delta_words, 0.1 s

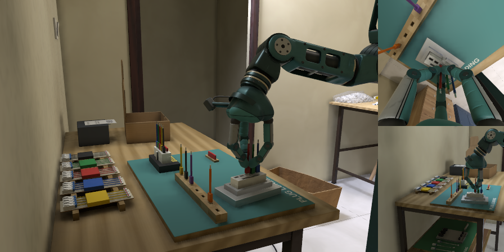R 127 213 616, 0 100 -1, 83 0 56, 0, tips 0 -9 151, 7 4 152, -7 4 152. Base. Camera 302, 0 21 98, 100 1 0

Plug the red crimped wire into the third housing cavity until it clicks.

R right 1 down 11 tipaway 0 close 1t500506497i488493493m510494494
